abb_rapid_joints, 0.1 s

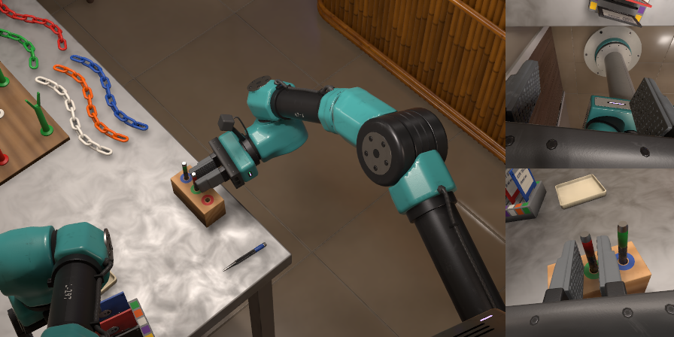R joints 0 65 63 66 71 55, 741 -27 85, 2 98 -17, 100 -2 1, 18. L joints -7 12 113 -23 60 20, 505 312 293, 0 0 -100, 0 -100 0, 94. Camera -98 264 1460, 49 -24 -84, -50 -87 -4
T_ROB_R: MoveAbsJ [0.4,64.8,63.3,66.0,71.5,55.1], vmax, fine, tool0;
T_ROB_R: g_MoveTo 17.8;
T_ROB_L: MoveAbsJ [-7.3,12.2,113.1,-23.2,59.5,20.1], vmax, fine, tool0;
T_ROB_L: g_MoveTo 94.0;

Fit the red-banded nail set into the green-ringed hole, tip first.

T_ROB_R: MoveAbsJ [0.3,64.7,63.3,66.0,71.5,55.1], vmax, fine, tool0;
T_ROB_R: g_MoveTo 17.7;
